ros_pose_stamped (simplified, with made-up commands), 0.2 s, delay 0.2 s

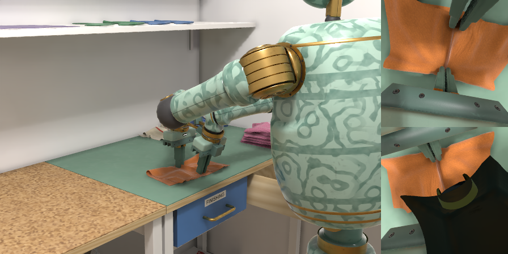R 472 82 819, 33 4 -94, 12 -99 0, 7. L 573 94 814, 0 0 -100, -13 99 0, 2. Base. Camera -598 1001 1312, 75 -61 -24, -63 -78 0
right_pose: {position: {x: 0.4721, y: 0.0820, z: 0.8193}, orientation: {x: -0.984, y: -0.061, z: -0.166, w: 0.008}}
right_gripper: {position: 0.0069}
left_pose: {position: {x: 0.5727, y: 0.0938, z: 0.8140}, orientation: {x: -0.063, y: 0.998, z: -0.001, w: 0.001}}
left_gripper: {position: 0.0021}
base: {forward: 0.0000, left: 0.0000, turn_left: 0.000}

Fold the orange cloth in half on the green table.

right_pose: {position: {x: 0.4682, y: 0.0814, z: 0.8221}, orientation: {x: -0.984, y: -0.061, z: -0.165, w: 0.008}}
right_gripper: {position: 0.0359}
left_pose: {position: {x: 0.5726, y: 0.0945, z: 0.8104}, orientation: {x: -0.063, y: 0.998, z: -0.001, w: 0.000}}
left_gripper: {position: 0.0002}
base: {forward: 0.0001, left: -0.0001, turn_left: 0.000}
